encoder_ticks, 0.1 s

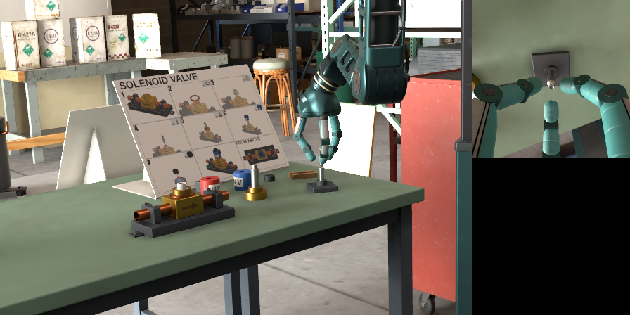R joints 59 1 104 35 -84 121, 304 -257 81, 0 0 -100, -100 -3 0, 25, tips 0 -21 152, 18 10 152, -18 10 152. Torso joints 845. Base. Camera -307 1404 444, 44 -88 -20, -90 -44 -5
2725,2055,3233,2442,1092,3430,25,0,-21,152,18,10,152,-18,10,152,845,0,0,2048

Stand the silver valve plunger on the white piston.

2725,2051,3197,2445,1125,3406,25,0,-21,152,18,11,152,-18,11,152,845,0,0,2048
